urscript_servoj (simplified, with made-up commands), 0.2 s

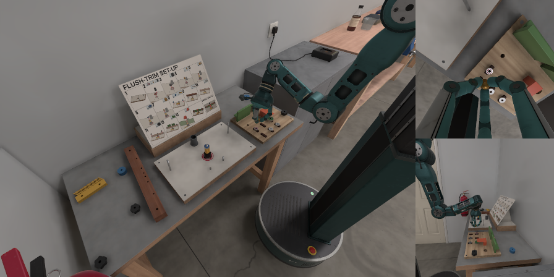R joints 27 4 110 44 -113 99, 383 -78 91, 1 -1 -100, -31 -95 0, 12, tips 0 -13 152, 13 7 152, -13 7 152. Torso joints 788. Base. Camera 340 663 709, 27 -63 -72, -94 -35 -5
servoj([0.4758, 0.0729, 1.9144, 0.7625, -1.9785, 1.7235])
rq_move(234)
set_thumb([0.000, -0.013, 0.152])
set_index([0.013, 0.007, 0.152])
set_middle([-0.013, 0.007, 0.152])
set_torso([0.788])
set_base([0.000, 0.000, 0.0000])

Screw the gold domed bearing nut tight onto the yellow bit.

servoj([0.3128, 0.1489, 1.8482, 0.7648, -1.9816, 1.7350])
rq_move(255)
set_thumb([0.000, -0.003, 0.147])
set_index([-0.001, 0.000, 0.145])
set_middle([0.001, 0.000, 0.145])
set_base([0.000, 0.000, -0.0001])
